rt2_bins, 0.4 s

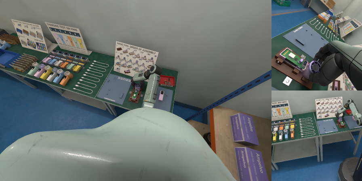R 570 163 882, 2 1 -100, -1 100 1, 41, tips 20 25 149, 31 85 149, 9 85 149, -13 51 68. Base. Head 19 60. Camera 93 21 1649, 47 16 -87, 32 -95 0

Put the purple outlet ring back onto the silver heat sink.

0 128 128 133 128 128 128 197 128 128 128 128 128 128 128 128 128 128 128 128 128 128 128 128 128
